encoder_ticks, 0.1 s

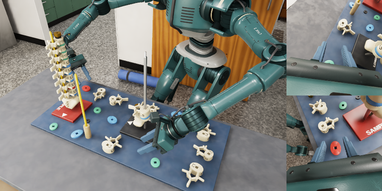R joints 76 35 -102 53 -37 67 -102, 548 -172 66, -12 71 -69, 98 17 0, 48. L joints 79 65 -102 79 -48 34 -61, 565 346 100, 48 -52 -70, -73 -68 1, 43. Torso joints 382. Base. Camera 862 756 701, -46 -64 -61, -81 59 0
2910,2448,884,2657,1628,2816,890,48,2943,2793,883,2950,1505,2439,1350,43,382,0,0,2048

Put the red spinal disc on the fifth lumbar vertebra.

2910,2448,884,2656,1628,2817,889,48,2918,2691,936,2817,1557,2549,1230,43,382,0,0,2048
